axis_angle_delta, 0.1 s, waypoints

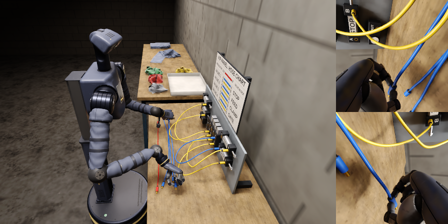R 427 -404 73, 0 -69 -73, 100 -1 0, 3, tips 18 34 106, 18 58 108, 7 45 62, -10 43 56, -22 42 50. L 434 240 74, 0 68 -74, -100 0 0, 3, tips 19 -34 107, 18 -58 108, 6 -45 62, -10 -43 56, -22 -42 50. Base. Camera 320 -1067 989, 7 84 -54, 100 -7 1

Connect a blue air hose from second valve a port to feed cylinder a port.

right position: -0.9 1.1 6.0; rotation: 0.47 0.02 -0.88 1.4; gripper: 0.0; thumb: 0.2 1.9 -1.2; index: 0.4 -1.8 -1.2; middle: 0.0 -0.1 0.1; ring: 0.0 0.0 0.0; little: 0.1 0.0 0.1
left position: -2.1 -0.8 6.0; rotation: -0.36 -0.33 0.87 0.6; gripper: 0.1; thumb: 0.1 -2.0 -1.2; index: 0.3 1.8 -1.1; middle: 0.0 0.0 0.1; ring: 0.0 0.0 0.0; little: 0.1 0.1 0.1
base: 0.0 0.0 0.1
